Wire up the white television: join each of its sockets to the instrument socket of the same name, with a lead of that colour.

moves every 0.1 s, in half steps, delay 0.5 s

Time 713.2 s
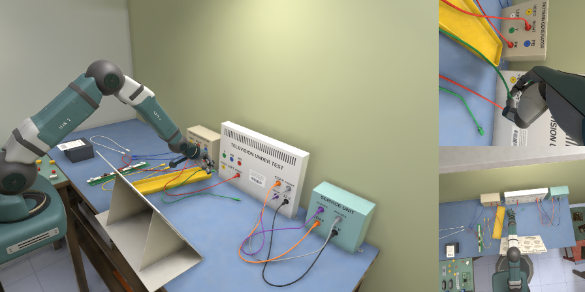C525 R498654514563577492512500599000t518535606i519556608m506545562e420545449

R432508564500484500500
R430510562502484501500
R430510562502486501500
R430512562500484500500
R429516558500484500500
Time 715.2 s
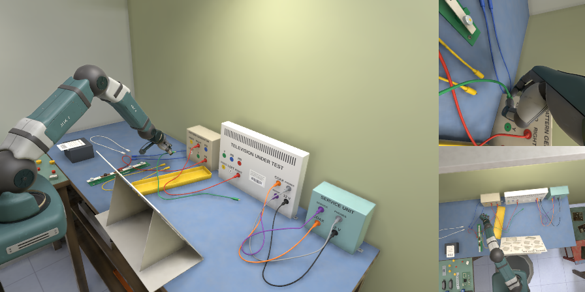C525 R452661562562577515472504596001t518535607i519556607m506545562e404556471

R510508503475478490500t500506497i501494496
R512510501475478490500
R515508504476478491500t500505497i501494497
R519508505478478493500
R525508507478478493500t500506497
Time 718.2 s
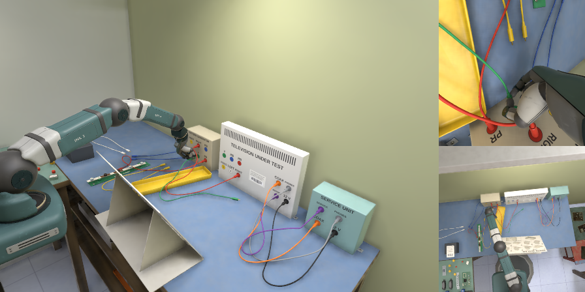C525 R477669562573569505441559555000t518535607i519556608m506545562e415581476

R504500508497498500500t501511494i502490494
R504500508t501509495i502491495
Rt500511494i502490494
Rt500512493i502489493
Ri502488493
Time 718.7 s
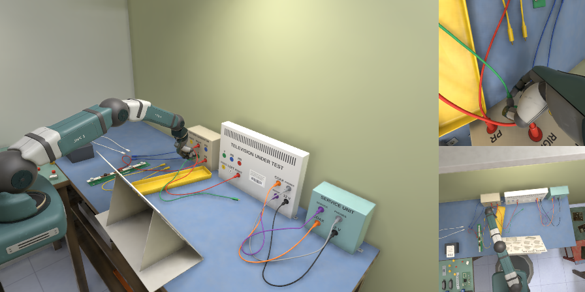C525 R477669562572569505440559555000t518535607i518556608m506545562e415582476

hold
Ri501488493
hold
hold
hold
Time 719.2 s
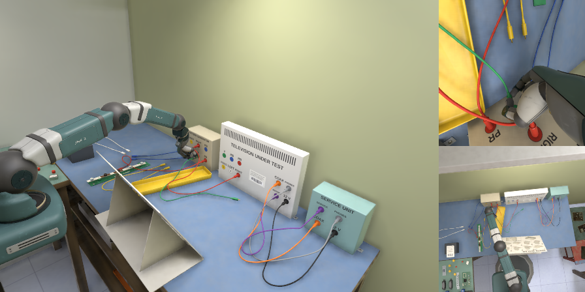C525 R477669563572569505440559554000t518535607i519556608m506545562e416585476

hold
hold
hold
hold
R503496502498498499500
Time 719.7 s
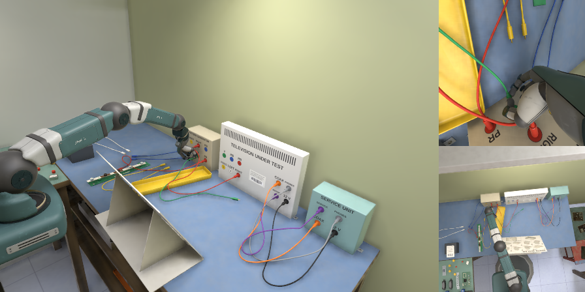C525 R477669563572569505440559554000t518536606i521556609m506545562e416585476

R505494504498496499500
R506496505498496499500
R505502507
R504504508
R504504508
R505500507
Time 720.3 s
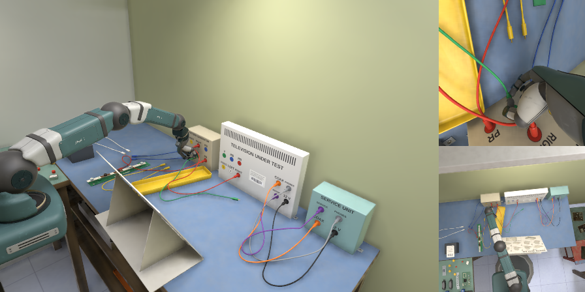C525 R478668564573568506440559553000t518536606i520556609m506545562e416585476

R507498508
R508500509
R510498510
R509498507
hold
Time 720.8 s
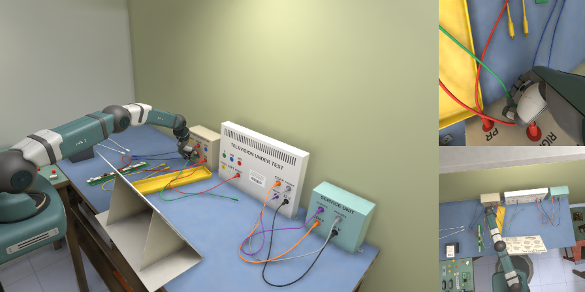C525 R478669565573568507440560553000t519536606i520556609m506545562e416588477

hold
hold
hold
hold
R501496508t499515492i501486491
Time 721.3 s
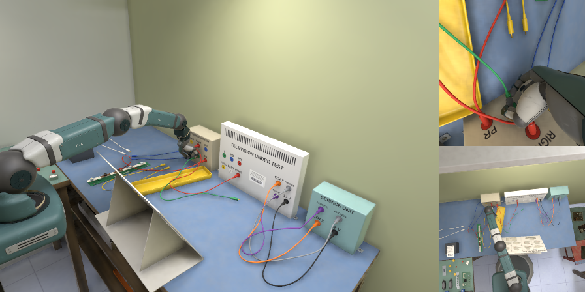C525 R479669566574567507440560553000t520535606i520556609m506545562e416590477

R501494511t500518489i502483488
R503494512
Rt500519488
R501498511t499514492i503488493
R501498511493502505500
